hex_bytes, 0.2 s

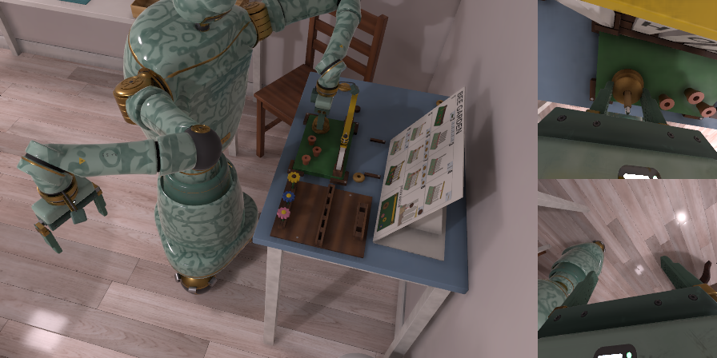R -387 811 546, 0 100 0, -59 0 -81, 110. L 200 990 1107, -1 100 0, -26 0 -97, 47. Base. Camera 1038, 2 76 65, 100 -3 0

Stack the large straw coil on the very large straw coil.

8008008008008008000008088037FF800800800665800800800
